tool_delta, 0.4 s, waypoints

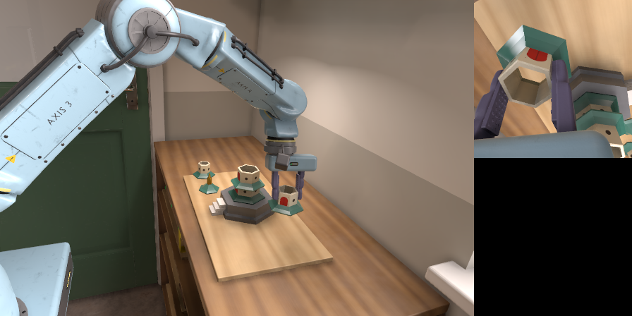R 108 333 607, 2 97 -25, -99 -1 -13, 41. Camera 464, 2 39 92, 100 -6 0

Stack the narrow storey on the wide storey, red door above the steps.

R458520456481500575491
